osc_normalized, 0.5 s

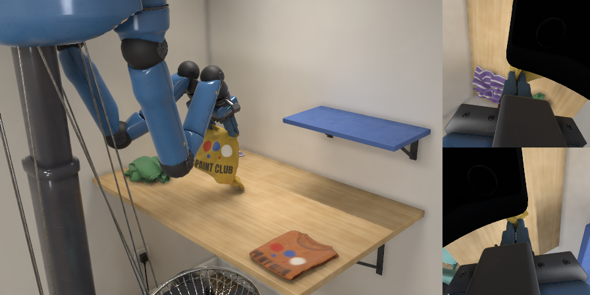R 499 -76 266, 38 0 -93, 93 -1 38, 7. L 499 46 266, 38 0 -93, -93 0 -38, 7. Base. Camera -616 -1298 815, 61 71 -34, 75 -66 -4

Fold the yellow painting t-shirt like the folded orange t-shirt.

[0.144, 0.018, -0.082, -0.002, 0.034, -0.002, 0.87, 0.140, 0.018, -0.087, -0.003, 0.034, -0.005, 0.89, 0.000, 0.000, 0.000]
